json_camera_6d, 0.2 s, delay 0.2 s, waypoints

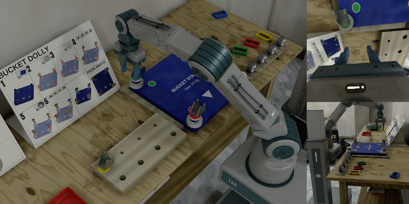R -84 -106 1531, -2 69 72, 74 50 -46, 52. Base. Camera 1200, 1 -69 -72
{"arm": {"position": [-0.084, -0.106, 1.531], "rotation": [0.674, -0.526, 0.518, 0.738, 0.496, -0.458], "gripper": 0.052}, "base": [0.000, 0.000, 0.000]}

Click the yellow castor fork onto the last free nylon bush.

{"arm": {"position": [-0.110, -0.030, 1.458], "rotation": [0.682, -0.525, 0.508, 0.731, 0.494, -0.471], "gripper": 0.052}, "base": [0.000, 0.000, 0.000]}
